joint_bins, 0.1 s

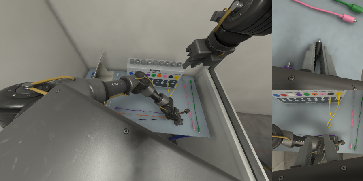R joints 127 14 -96 117 -69 15 -17, 463 -27 1352, 28 19 -94, 57 -82 0, 25. L joints 59 -11 -120 68 -18 -28 -87, 441 -197 866, 29 -53 -80, -88 -48 0, 12. Torso joints 931. Base. Head 28 58. Camera 111 32 1612, 46 25 -85, 47 -88 0

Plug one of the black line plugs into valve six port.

128 128 128 128 128 128 128 57 132 130 135 138 115 118 139 1 128 128 128 128 128 128
